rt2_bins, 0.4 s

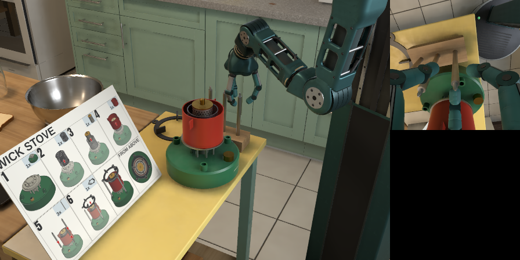R 51 -365 174, 0 0 -100, 32 95 0, 43, tips 0 -35 152, 24 14 153, -23 13 153. Base. Camera 903 501 817, -52 -67 -53, -78 62 -1

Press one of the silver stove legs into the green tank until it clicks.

0 128 128 128 128 128 128 207 128 130 128 125 126 128 131 127 128 128 128 128
